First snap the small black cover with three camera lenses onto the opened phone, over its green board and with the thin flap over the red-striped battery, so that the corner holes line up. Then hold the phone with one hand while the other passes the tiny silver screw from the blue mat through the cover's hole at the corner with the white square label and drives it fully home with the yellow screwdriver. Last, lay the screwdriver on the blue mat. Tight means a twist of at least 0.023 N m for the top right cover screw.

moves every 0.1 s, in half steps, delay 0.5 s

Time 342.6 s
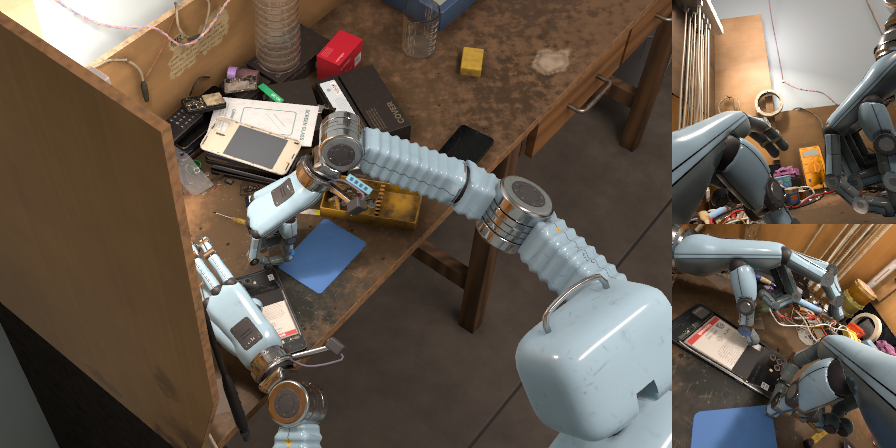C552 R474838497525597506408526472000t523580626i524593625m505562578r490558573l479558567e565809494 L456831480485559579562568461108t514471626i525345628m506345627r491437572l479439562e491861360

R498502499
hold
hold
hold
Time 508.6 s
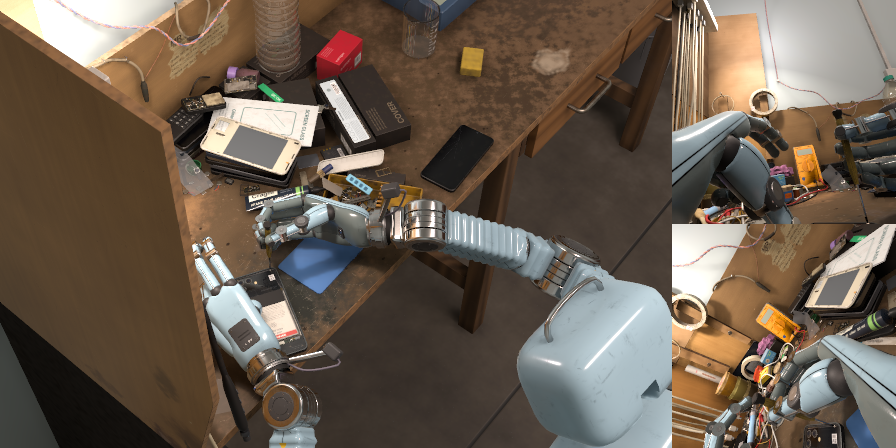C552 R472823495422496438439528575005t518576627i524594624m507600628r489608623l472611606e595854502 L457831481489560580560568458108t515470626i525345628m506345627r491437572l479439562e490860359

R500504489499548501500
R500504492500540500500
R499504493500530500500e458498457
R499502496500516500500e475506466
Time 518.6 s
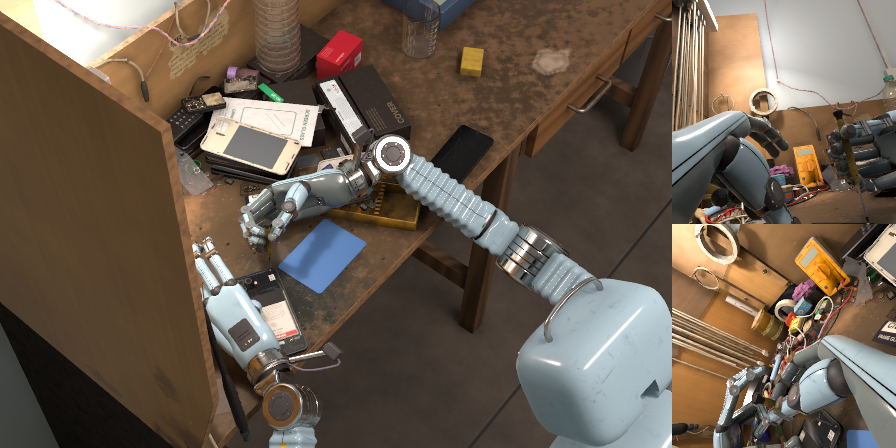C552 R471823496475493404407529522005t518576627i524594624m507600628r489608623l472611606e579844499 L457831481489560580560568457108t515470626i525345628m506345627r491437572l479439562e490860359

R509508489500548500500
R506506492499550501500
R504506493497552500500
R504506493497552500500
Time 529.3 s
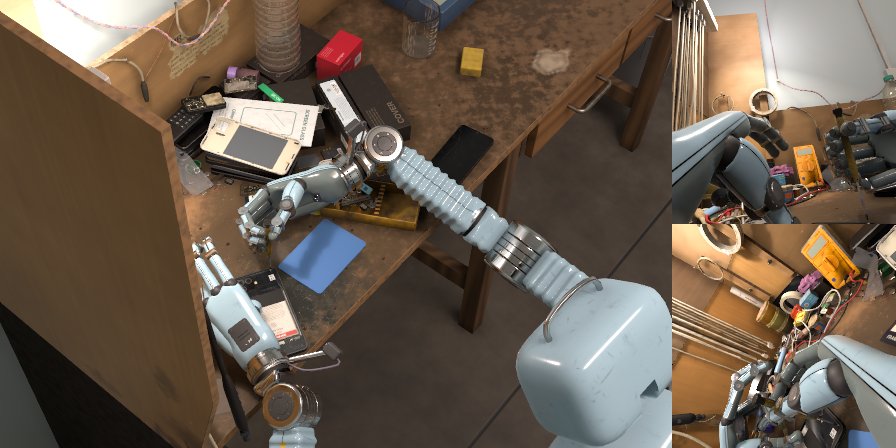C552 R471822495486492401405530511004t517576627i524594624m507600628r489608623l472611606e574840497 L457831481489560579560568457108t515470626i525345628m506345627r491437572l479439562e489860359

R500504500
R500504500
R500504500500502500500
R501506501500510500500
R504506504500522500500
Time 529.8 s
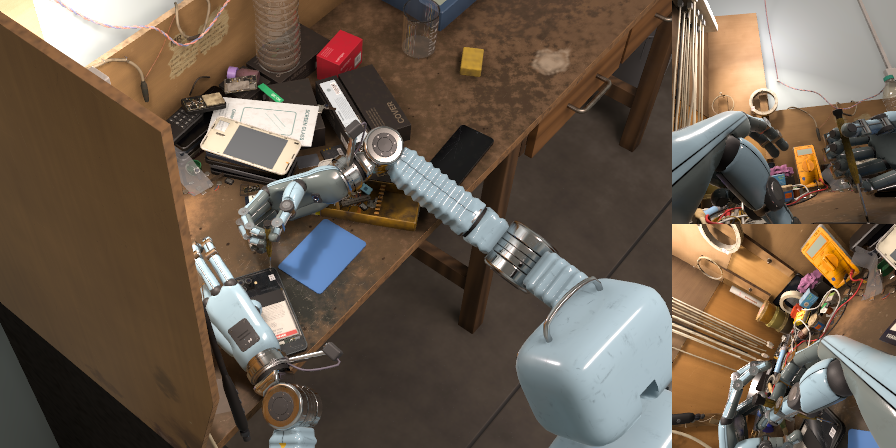C552 R471822495486492401405530511004t517576627i524594624m507600628r489608623l472611606e574840497 L457831481489560579560568457108t515470626i525345628m506345627r491437572l479439562e489860359

R508506503499536499500
R510506502499546499500
R511506497500550500500
R511506495501548499500
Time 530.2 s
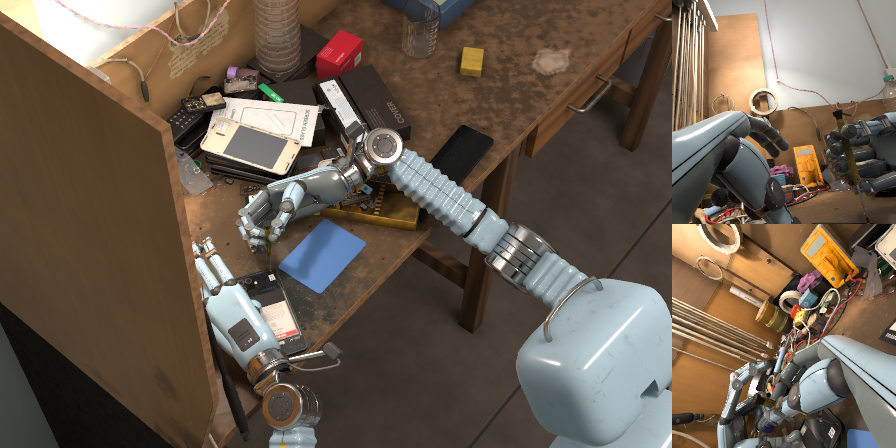C552 R471823495486492401405530511004t518576627i524594624m507600628r489608623l472611606e574841497 L457831481489560580560568457108t515470626i525345628m506345627r491437572l479439562e490860359

R511506492500548500500
R510508490500548500500
R509506489500548500500
R506506492497550500500
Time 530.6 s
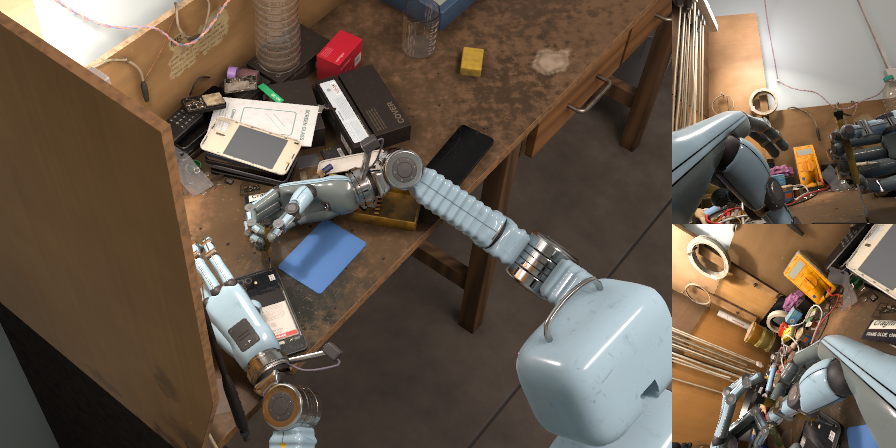C552 R471823496462492408411530534005t518576627i524594624m507600628r489608623l472611606e586851500 L457831481489560580560568457108t515470626i525345628m506345627r491437572l479439562e490860359

R506506492497550500500
R506506492500550500500
R503506492500550500500
R502506490497550500500
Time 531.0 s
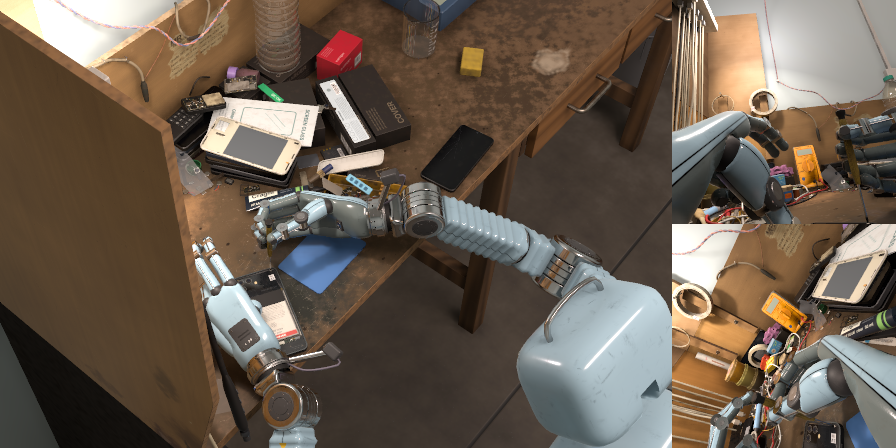C552 R472823496431493428430529565005t518576627i524594624m507600628r489608623l472611606e595856501 L457831481489560580560568457108t515470626i525345628m506345627r491437572l479439562e490860359

R502506487497550500500e436506442
R502506487500550500500e439494448
R500506489500540500500
R497504491499528499500
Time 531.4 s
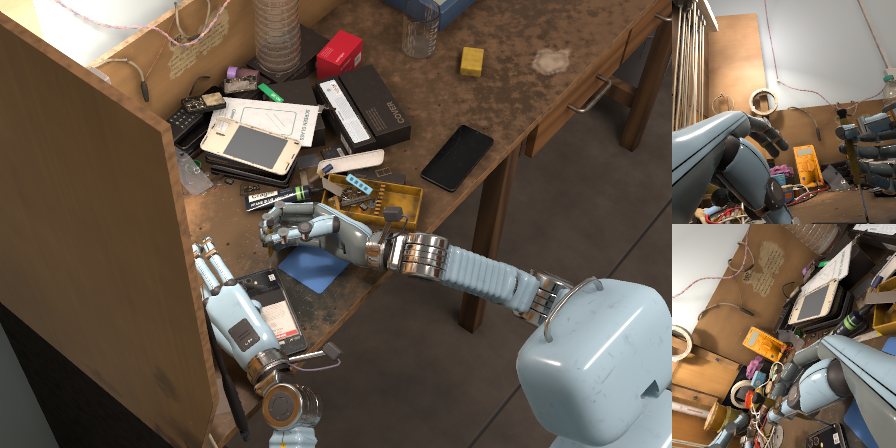C552 R473823495409492459458529586005t518576627i524594624m507600628r489608623l472611606e586865491 L457831481489560580560568458108t515470626i525345628m506345627r491437572l479439562e490860359

R499502496499516499500
R499500499
R500496500
R499494501500498500500
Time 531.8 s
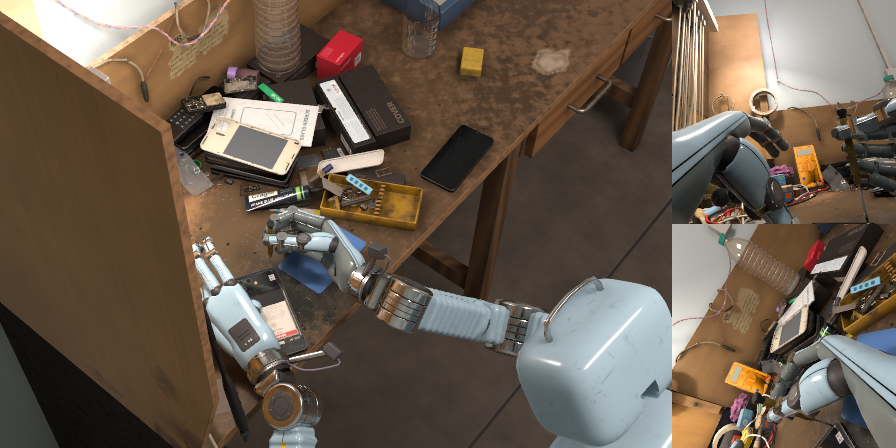C552 R473823495401491495492529595005t518576627i524594624m507600628r489608623l472611606e572867479 L457831481489560580560568458108t515470626i525345628m506345627r491437572l479439562e490860359

R497494503500486500500
R496496507500474500500
R496500510500460500500e550510546
R497502511500448500500e566506559
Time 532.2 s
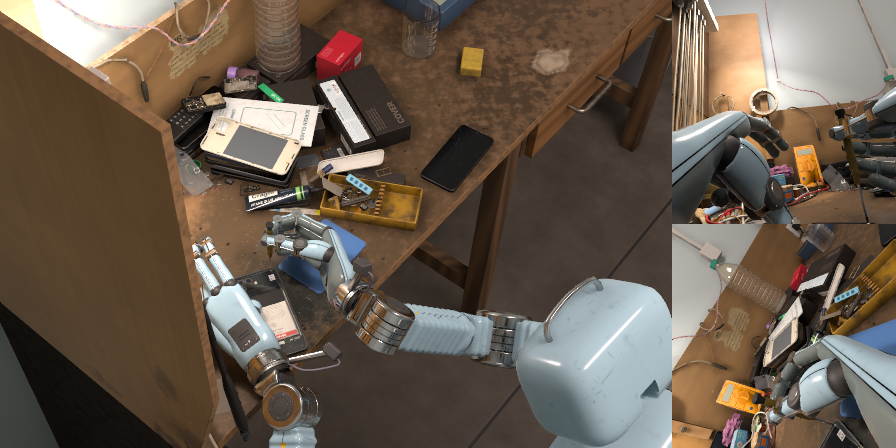C552 R473822494401492508505529596004t518576627i524594624m507600628r489608623l472611606e567865474 L457832481489560580560568458108t515470626i525345628m506345627r491437572l479439562e490860359

R500500511500444500500e574498562
R500498508500444500500e571484562
R498498510500444500500
R496500510500444500500
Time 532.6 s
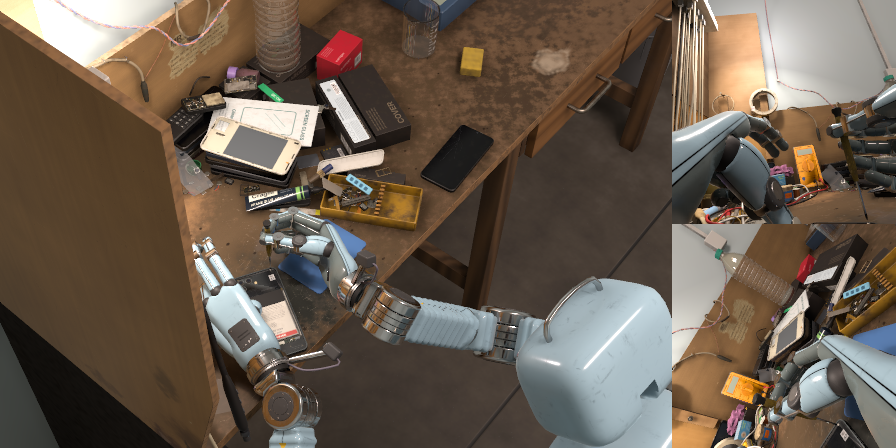C552 R472822494400492498496529596004t517576627i524594624m507600628r489608623l472611606e569866477 L457831481489560580560568457108t515470626i525345628m506345627r491437572l479439562e490860359

R497500508500444500500
R497500511500444500500e533446546
R496498513500444500500e500458523
R491496511500446500500e467468504
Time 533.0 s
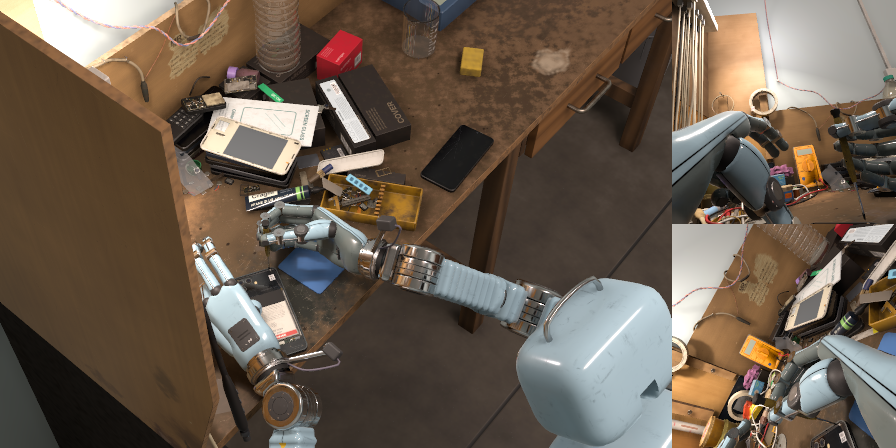C552 R472822495409492459459530586004t517576627i524594624m507600628r489608623l472611606e584865489 L457831481489560579560568457108t515470626i525345628m506345627r491437572l479439562e490860359

R491496508500446500500
R490498504501446501500
R493496501501454501500
R496496499501466501500
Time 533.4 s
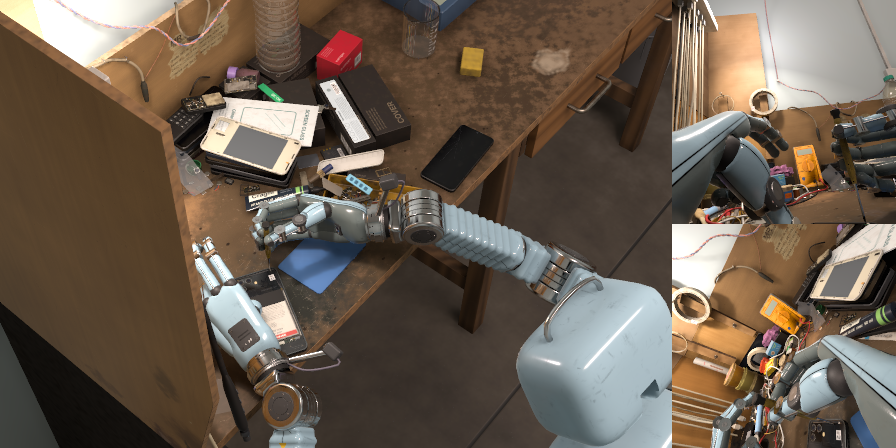C552 R471822495434492425427530561004t517576627i524594624m507600628r489608623l472611606e594855501 L457831481489560579560568457108t515470626i525345628m506345627r491437572l479439562e490860359

R497500500501482501500
R499504499
R500502500501502499500
hold
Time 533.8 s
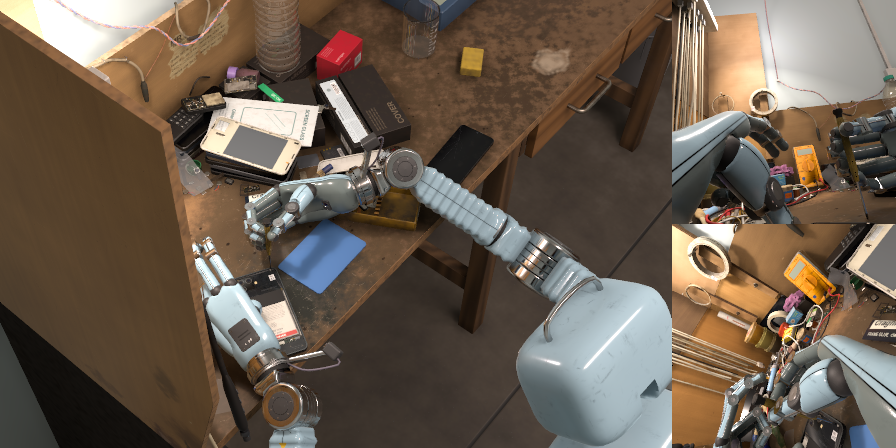C552 R471822496471491405408530525004t517576627i524594624m507600628r489608623l472611606e582847500 L457831481489560579560568457108t515470626i525345628m506345627r491437572l479439562e490860359

hold
hold
R500502500
R500506503499500499500
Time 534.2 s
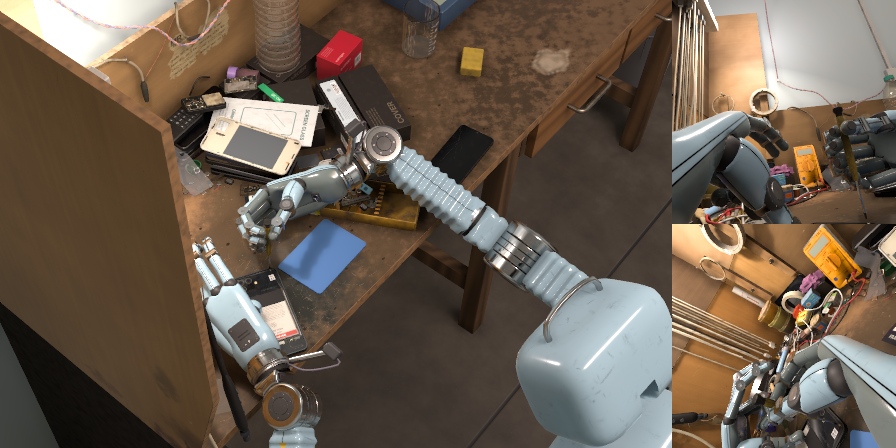C552 R471822495487491401405529510004t517576627i524594624m507600628r489608623l472611606e574839497 L457832481489560580560568458108t515470626i525345628m506345627r491437572l479439562e490860359

R500506500
R500504500
R500504500
R500506500500502500500
R501506501500510500500
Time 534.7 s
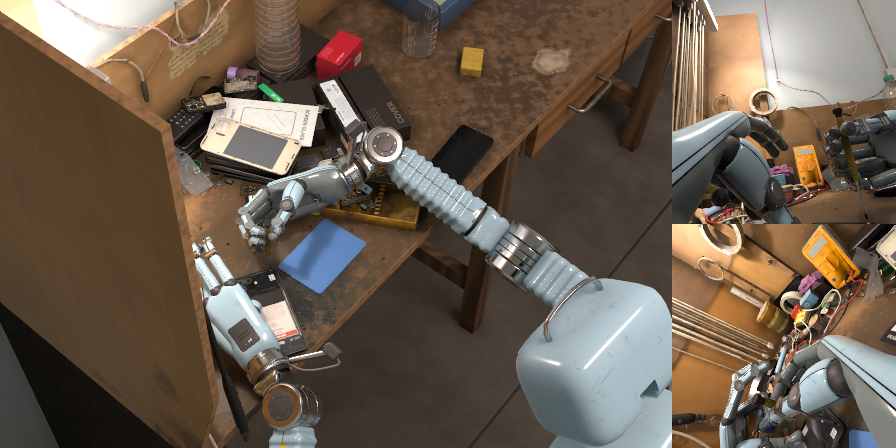C552 R471822495486492401405530511004t517576627i524594624m507600628r489608623l472611606e574840498 L457831481489560579560568457108t515470626i525345628m506345627r491437572l479439562e490860359

R506506503501522499500
R508506503501536499500
R510506502500546500500
R510506499499550499500
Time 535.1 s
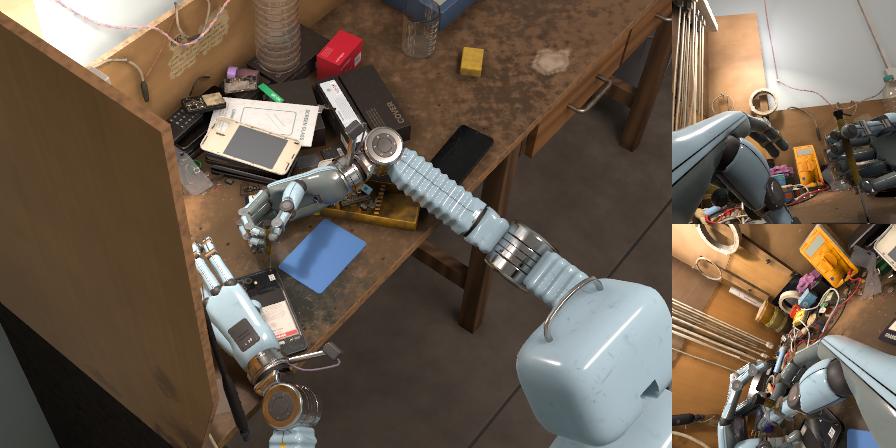C552 R471823495486491401405530510004t517576627i524594624m507600628r489608623l472611606e574840498 L457831481489560579560568457108t515470626i525345628m506345627r491437572l479439562e490860359

R511508495499548499500
R511508492500548500500
R510508490500548500500
R509508489500548500500
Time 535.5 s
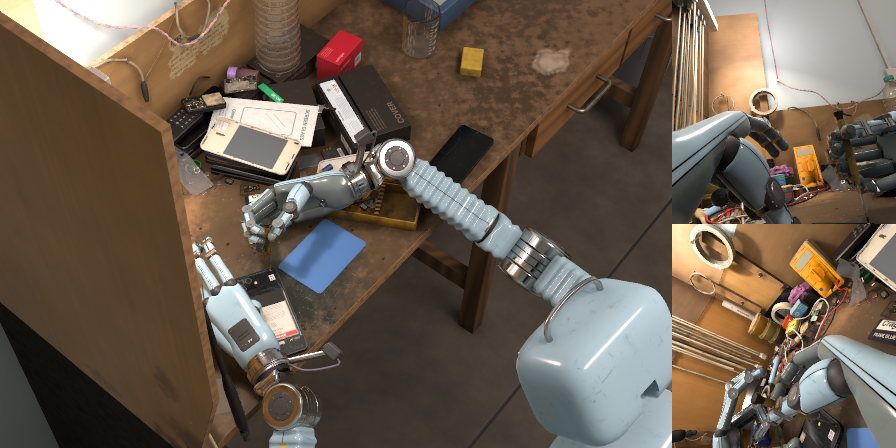C552 R471823496470492405408530526004t518576627i524594624m507600628r489608623l472611606e582847500 L457831481489560580560568457108t515470626i525345628m506345627r491437572l479439562e490860359

R507506490500550500500
R504506493499550501500
R504506493497550500500
R504506490499550499500
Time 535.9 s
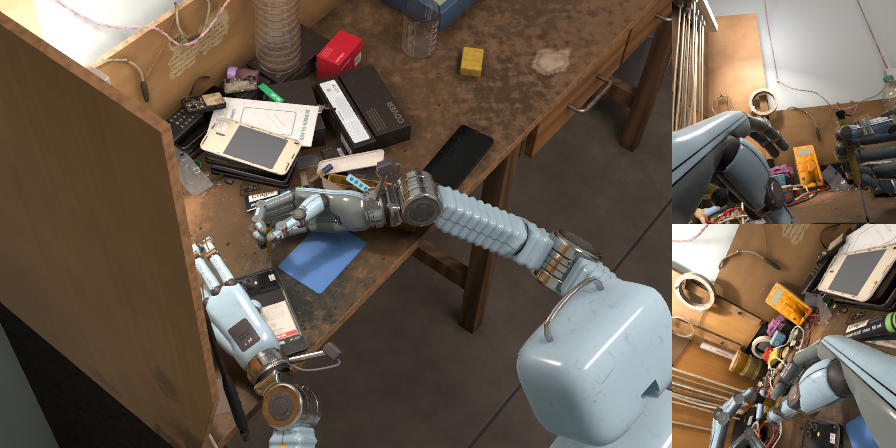C552 R472823496437492422424530558005t518576627i524594624m507600628r489608623l472611606e596853503 L457831481489560580560568457108t515470626i525345628m506345627r491437572l479439562e490860359

R503506489500550500500
R500506489499550501500
R500506489497550500500e436496445
R500506489499542499500e447488460
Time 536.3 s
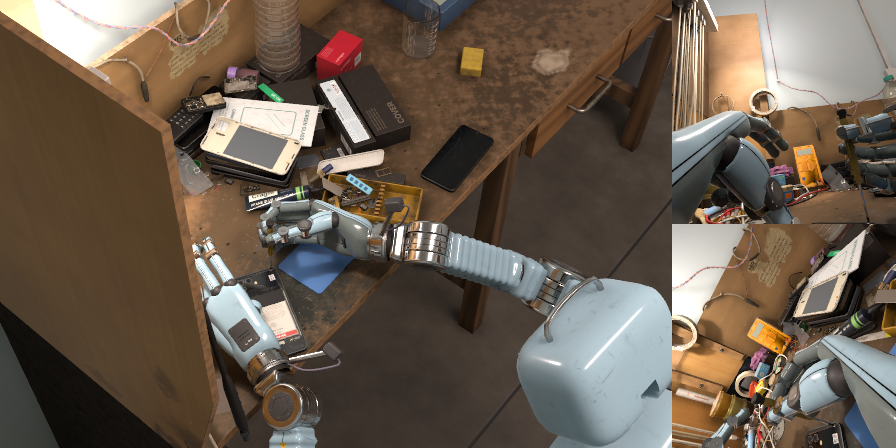C552 R473823495414492450450529582005t518576627i524594624m507600628r489608623l472611606e590863494 L457831481489560580560568458108t515470626i525345628m506345627r491437572l479439562e490860359

R500506492500530500500
R499502496500516500500
R499500499
R500498500
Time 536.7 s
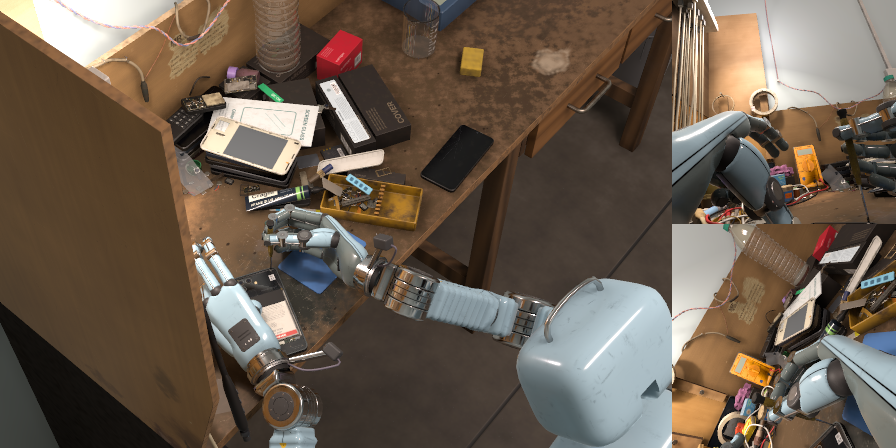C552 R473823495401491485483529594005t518576627i524594624m507600628r489608623l472611606e576867482 L457831481489560580560568458108t515470626i525345628m506345627r491437572l479439562e490860359

R499496501499498499500
R496494504499486499500
R496496507500472500500
R498500510500460500500e553510546
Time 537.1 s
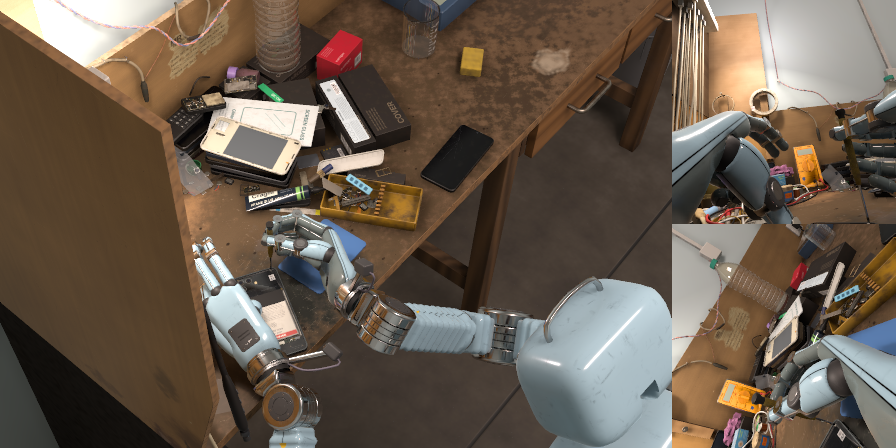C552 R473823494401491508505529596004t518576627i524594624m507600628r489608623l472611606e567865475 L457832481489560580560568458108t515470626i525345628m506345627r491437572l479439562e490860359

R498500510500450500500e567504558
R498498510500444500500e573498560
R498498510500442500500e574486562
R498500510500444500500e570472563
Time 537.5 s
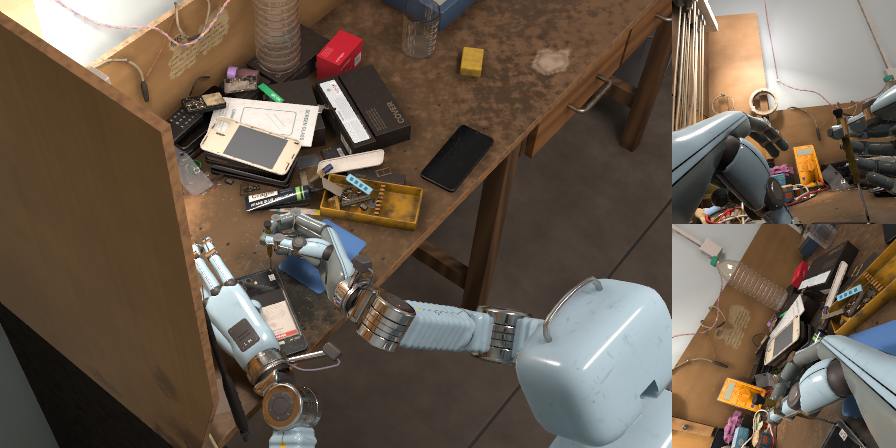C552 R472822494400492504501530595004t517576627i524594624m507600628r489608623l472611606e567865476 L457832481489560580560568457108t515470626i525345628m506345627r491437572l479439562e490860359

R498500510500444500500
R496502510500442500500
R496498513500444500500e530446543
R496498513500446500500e498462518
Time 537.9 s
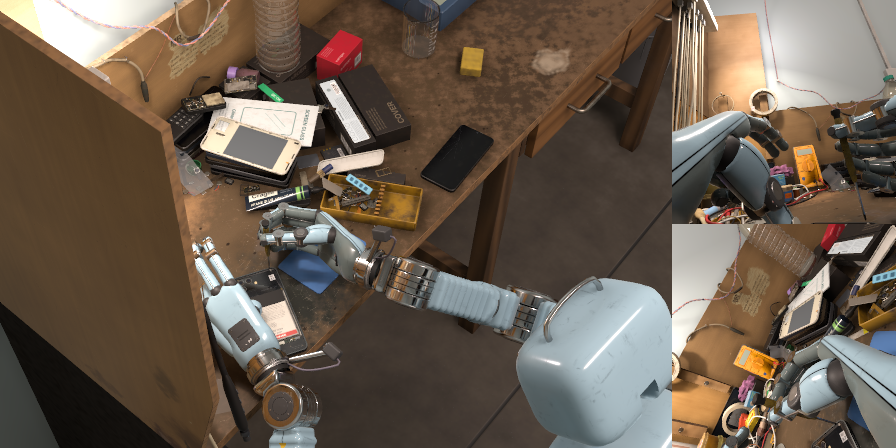C552 R472822495405492469468530590004t517576627i524594624m507600628r489608623l472611606e580865487 L457831481489560579560568457108t515470626i525345628m506345627r491437572l479439562e490860359

R494496511500446500500e467472501
R491496508501446501500
R490496504501446501500
R492496500501454501500
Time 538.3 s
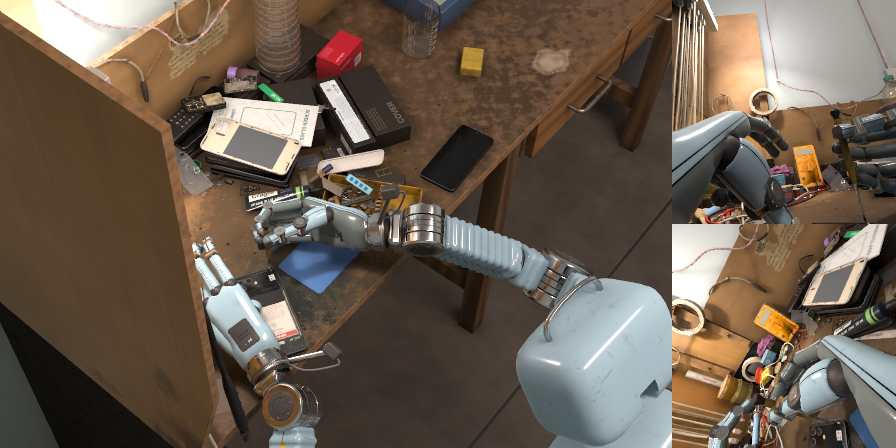C552 R471822494427492432433530568004t517576627i524594624m507600628r489608623l472611606e593857500 L457831481489560579560568457108t515470626i525345628m506345627r491437572l479439562e490860358

R494496497501466501500
R497500500500482500500
hold
hold
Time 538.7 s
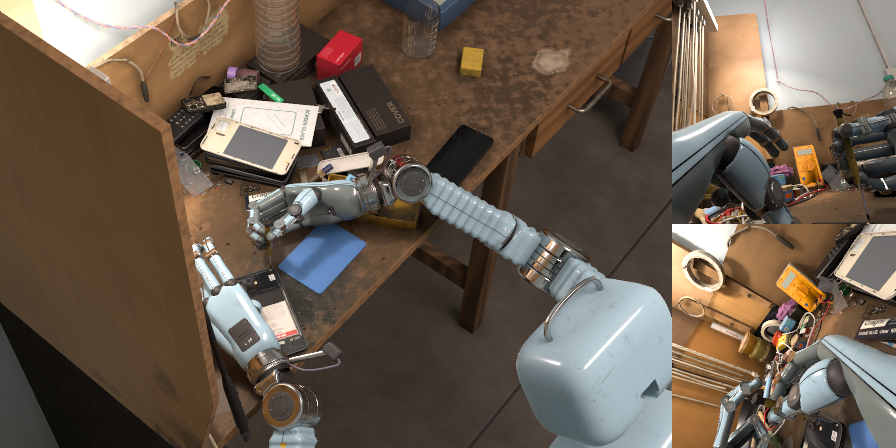C552 R471822496461492408412531535004t517576627i524594624m507600628r489608623l472611606e587849501 L457831481489560579560568457108t515470626i525345628m506345627r491437572l479439562e490860359

R500502500
hold
hold
R501502501
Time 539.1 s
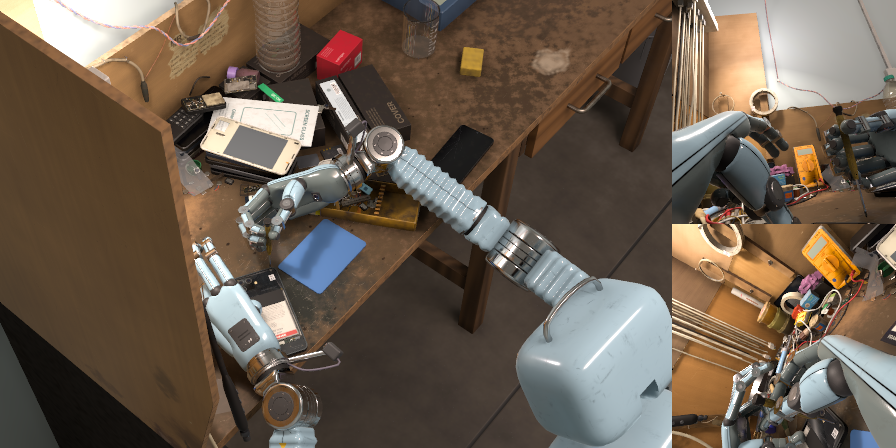C552 R471821495487491401405530510004t517576627i524594624m507600628r489608623l472611606e574839498 L457832481489560579560568458108t515470626i525345628m506345627r491437572l479439562e490860359

R501506501
R500506500497500500500
hold
R500504500
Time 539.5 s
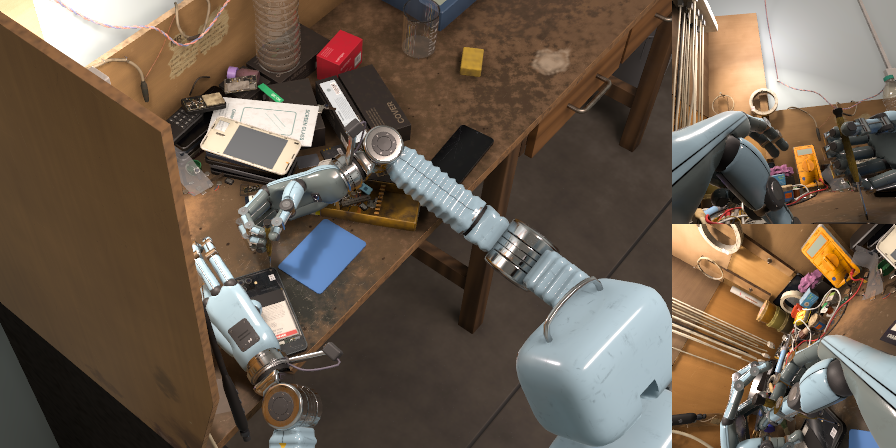C552 R471822495487491401405530510004t517576627i524594624m507600628r489608623l472611606e574839498 L457832481489560579560568457108t515470626i525345628m506345627r491437572l479439562e490860359

R501506501500502500500
R501506501501512499500
R503506503501522499500
R508506503501534499500
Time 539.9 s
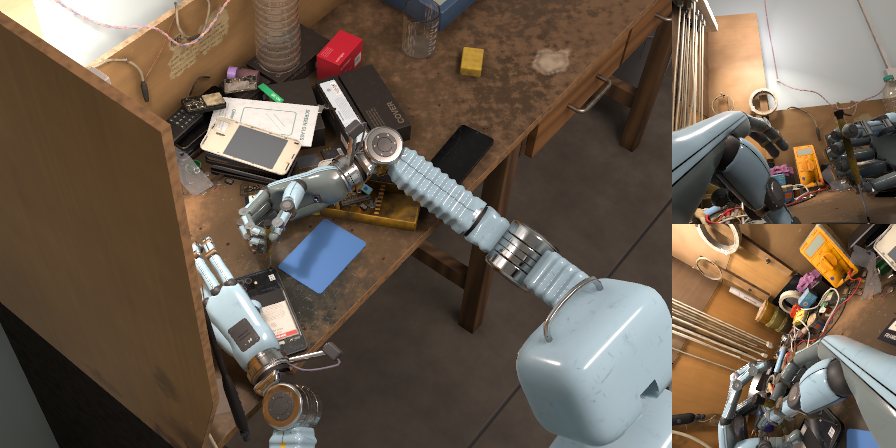C552 R471823495487490401405530510004t517576627i524594624m507600628r489608623l472611606e574840498 L457831481489560579560568457108t515470626i525345628m506345627r491437572l479439562e490860359

R510506502500546500500
R511506497500550500500
R511508495499548499500
R511508492499548499500
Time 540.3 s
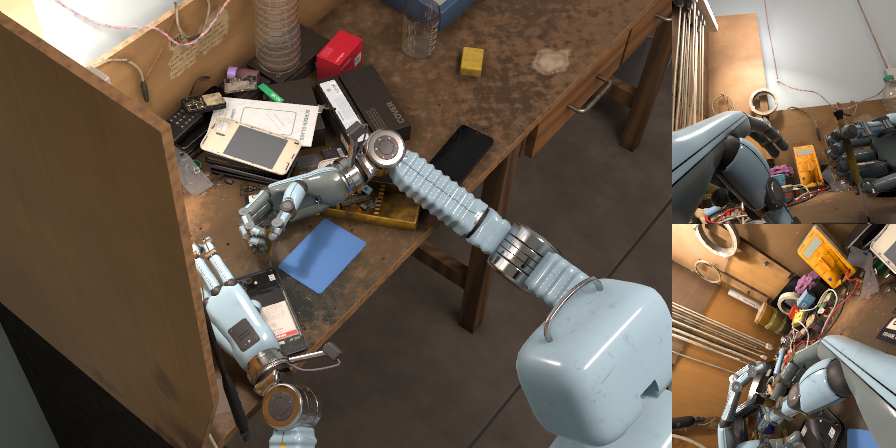C552 R471823496483490402406530514004t518576627i524594624m507600628r489608623l472611606e576842498 L457831481489560580560568457108t515470626i525345628m506345627r491437572l479439562e490860359

R510508487500548500500
R507506487500548500500
R506506492499550501500
R506506492499550501500
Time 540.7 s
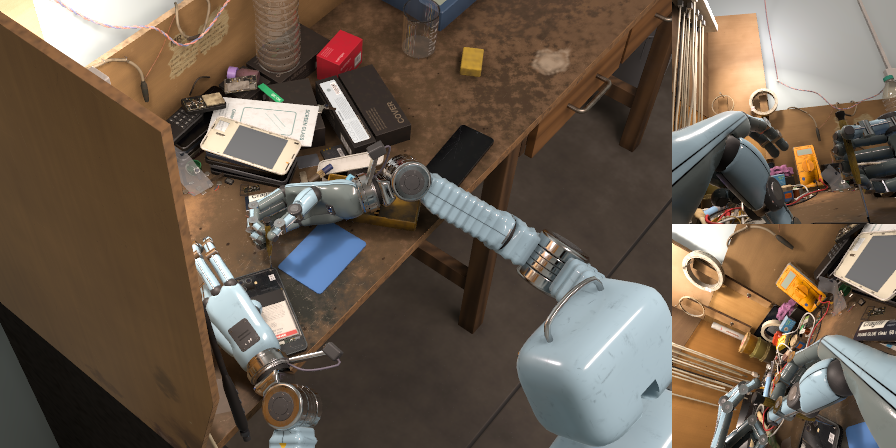C552 R472823497453491412415530543004t518576627i524594624m507600628r489608623l472611606e591851502 L457831481489560580560568457108t515470626i525345628m506345627r491437572l479439562e490860359

R506506492497550500500
R504506490497550500500
R503506489500550500500
R502506487500550500500e434506444
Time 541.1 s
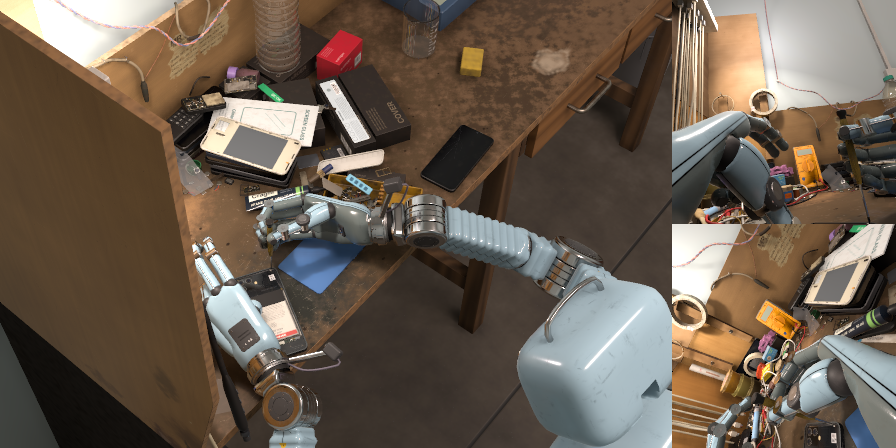C552 R473823496424491435436530571005t518576627i524594624m507600628r489608623l472611606e595857501 L457831481489560580560568457108t515470626i525345628m506345627r491437572l479439562e490860359

R500506489497550500500e436494448
R499506490497540500500
R499504490500528500500
R499502496500516500500
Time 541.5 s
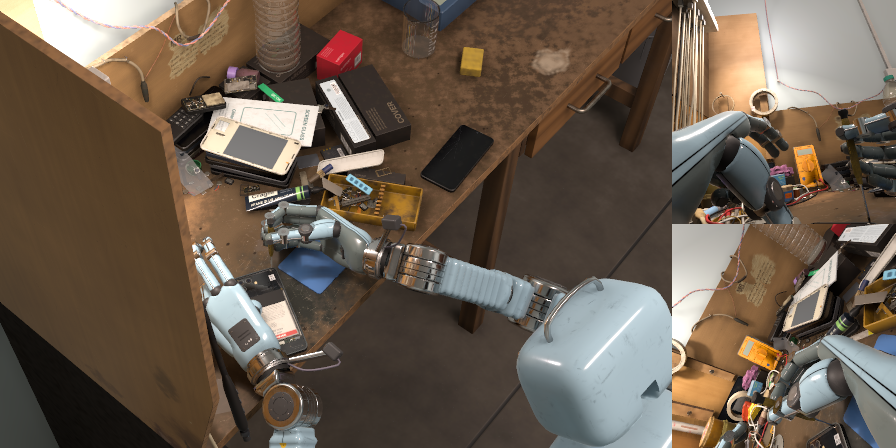C552 R473823496406490467466530589004t518576627i524594624m507600628r489608623l472611606e583866488 L457831481489560580560568458108t515470626i525345628m506345627r491437572l479439562e490860359

R499500499499506499500
R500498500
R500494500500498500500
R497494503500486500500
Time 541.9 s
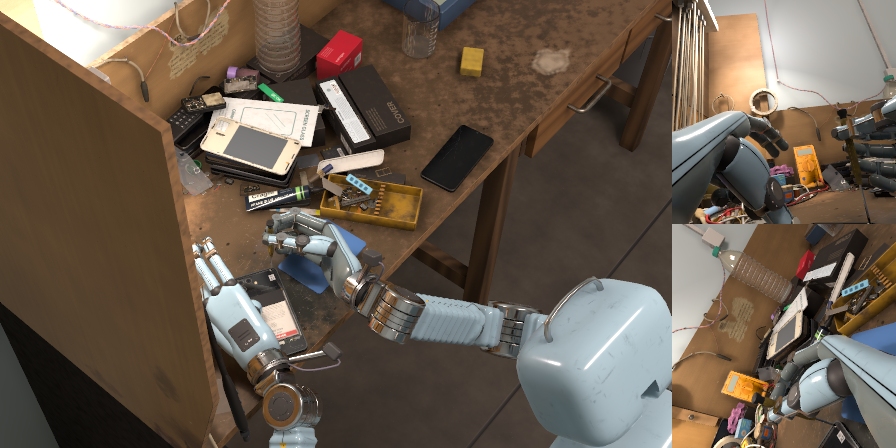C552 R473823495401490501498530595004t518576627i524594624m507600628r489608623l472611606e570866478 L457832480489560580560568458108t515470626i525345628m506345627r491437572l479439562e490860359

R494496506500472500500
R496500510500460500500e550508546
R497502511500450500500e567504560
R500500511500444500500e574496562
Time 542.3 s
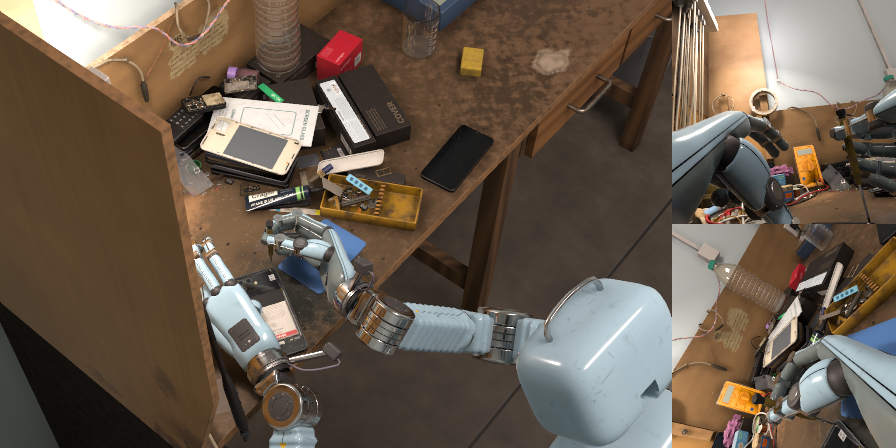C552 R473822495401490508505530595004t518576627i524594624m507600628r489608623l472611606e567865475 L457832481489560580560568458108t515470626i525345628m506345627r491437572l479439562e490860359

R500498508500442500500e574484562
R498498510500442500500
R497500508500444500500
R497498508500446500500
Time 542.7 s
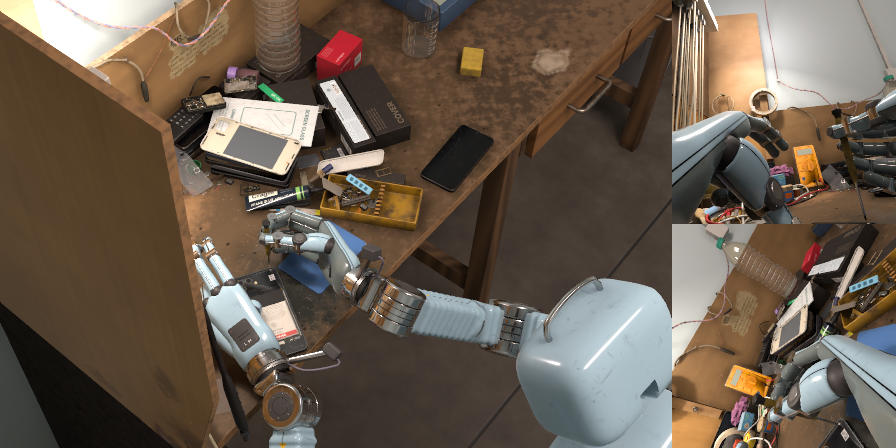C552 R472822495401490489487530594004t517576627i524594624m507600628r489608623l472611606e573866481 L457832481489560580560568457108t515470626i525345628m506345627r491437572l479439562e490860359

R496498510501446499500e533440546
R496498513501446499500e504456524
R493498513500446500500e470472504
R491496508500446503500e442472489
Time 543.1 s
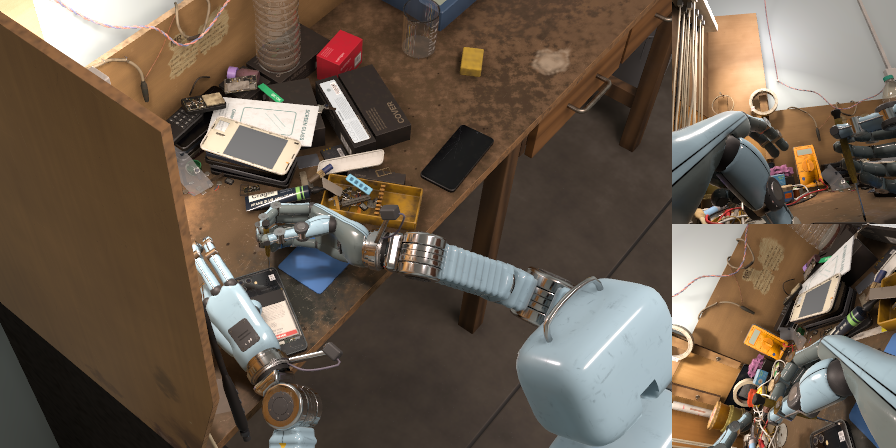C552 R472822495414491449449531580004t517576627i524594624m507600628r489608623l472611606e588863494 L457831481489560579560568457108t515470626i525345628m506345627r491437572l479439562e490860359

R490496504500446503500e425460483
R492496500501454501500
R494498500501464501500
R499498499501480501500
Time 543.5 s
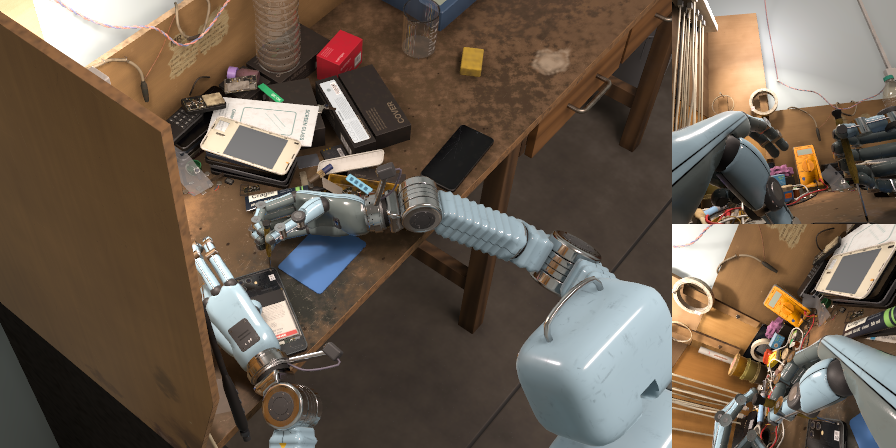C552 R472822495442491419421531553004t517576627i524594624m507600628r489608623l472611606e594852503 L457831481489560579560568457108t515470626i525345628m506345627r491437572l479439562e490860359

R499502499
hold
hold
hold
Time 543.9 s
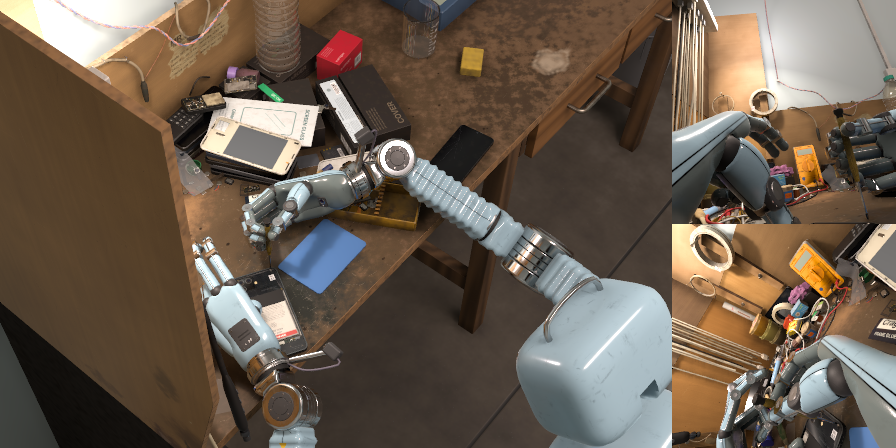C552 R471822496478490403406530518004t517576627i524594624m507600628r489608623l472611606e579844500 L457832481489560579560568457108t515470626i525345628m506345627r491437572l479439562e490860359

R501504501
R503506500
R500504500
R500504500
